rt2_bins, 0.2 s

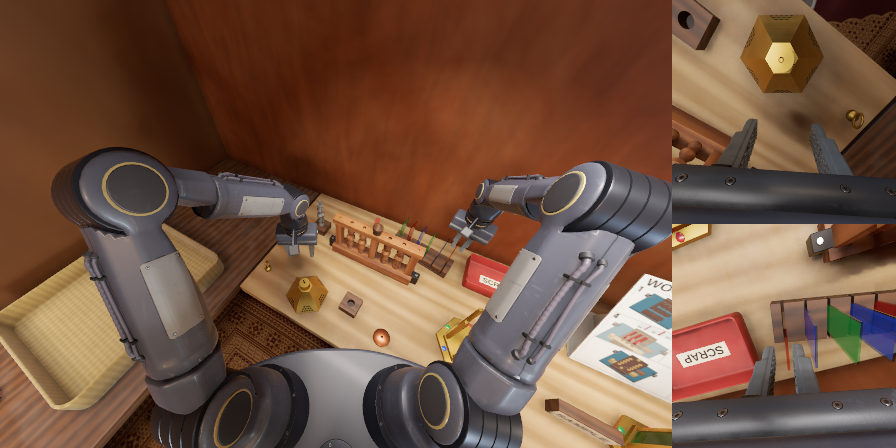R 476 -400 151, -1 1 -100, 65 76 0, 18. L 442 108 161, 0 0 -100, 0 100 0, 55. Base. Head 0 50. Camera 49 -1 769, 64 0 -77, 0 -100 0

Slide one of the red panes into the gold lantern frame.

0 128 128 106 128 128 129 214 128 128 128 128 128 128 126 128 128 128 128 128
